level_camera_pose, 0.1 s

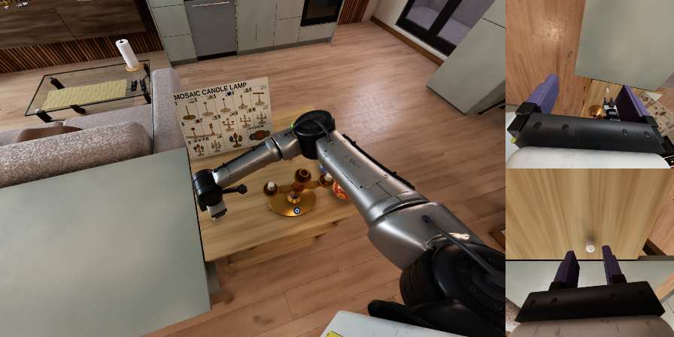R -128 654 251, 0 100 0, 46 0 -89, 40. L -405 309 -81, 0 100 0, -35 0 94, 94. Base. Camera 754, 0 84 54, 100 0 0
R468663313500600500546500411040 L399577230500600500465500594094 B500500500

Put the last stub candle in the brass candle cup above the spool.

R463666311500600500552500415040
